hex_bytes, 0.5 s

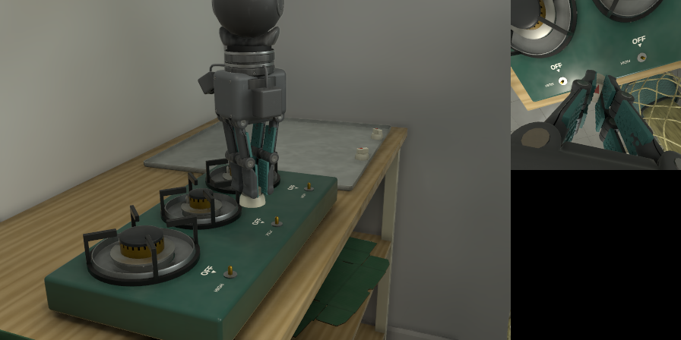R -8 247 692, 0 100 0, 84 0 55, 11. Camera 417, 0 32 95, 100 1 0

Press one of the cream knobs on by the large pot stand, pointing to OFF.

72468E87B7F6804341FFF
